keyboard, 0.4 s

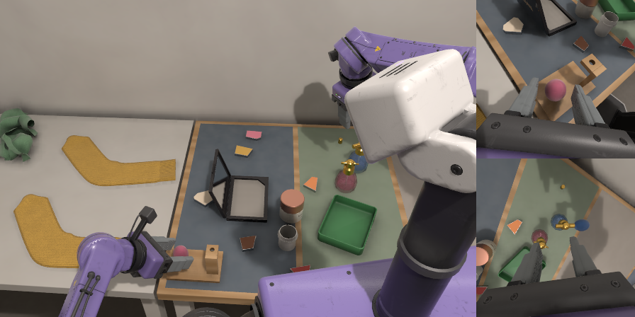R 271 664 845, 17 97 19, 82 -25 52, 47. L -146 821 563, 55 68 49, 66 0 -75, 56. Base. Camera 876, -1 69 73, 100 1 0

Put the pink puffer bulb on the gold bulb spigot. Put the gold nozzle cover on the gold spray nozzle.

R> a5 f34 w50 i19 e27 l1 L> d4 f7 w4
